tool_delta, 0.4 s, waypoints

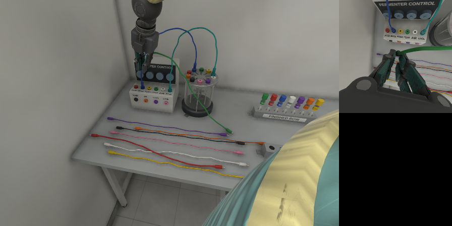R -108 290 627, -19 94 30, 90 29 -34, 12. Base. Camera 602, -1 66 75, 100 1 0

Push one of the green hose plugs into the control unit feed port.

R553496519478514477494 B500500500
